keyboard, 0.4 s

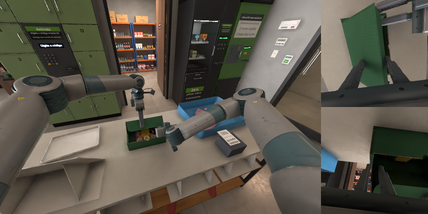R 7 521 530, -22 57 79, -97 -2 -25, 24. L -120 460 508, 3 99 -12, 27 -12 -96, 63. Base. Camera 618, 0 56 83, 100 0 0

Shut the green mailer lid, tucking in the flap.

R> d8 r4 s30 L> x1
